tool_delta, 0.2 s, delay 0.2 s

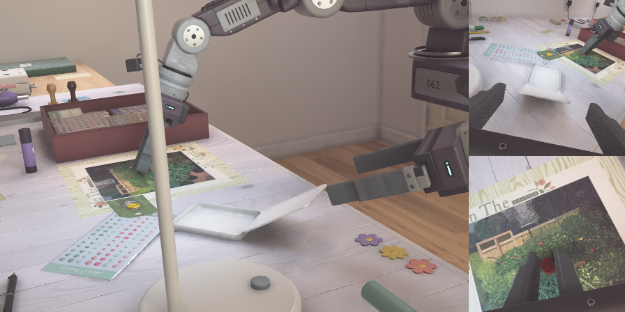R -196 335 1009, -42 90 -11, -25 0 97, 21. L 140 257 672, -84 35 43, 45 0 89, 108. Camera 358, -2 31 95, 100 5 0

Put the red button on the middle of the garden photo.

R498499504500500500496 L500500500
